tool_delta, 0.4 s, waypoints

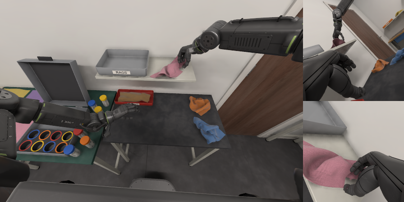R 158 326 508, -5 100 5, -38 -7 92, 31, tips 12 18 104, 17 61 105, 3 62 105, -10 62 102, -23 64 92. L -96 527 331, 63 71 33, -62 71 -33, 49, tips 12 -9 105, 18 -70 106, 3 -71 105, -11 -72 102, -23 -73 92. Base. Camera 709, 0 78 63, 100 0 0

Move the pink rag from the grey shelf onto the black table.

R500500509501499520499t500500500i500500500m500498500r500499500l500500500 L500500500t500500500i500500500m500500501r500499500l500500500 B500500500
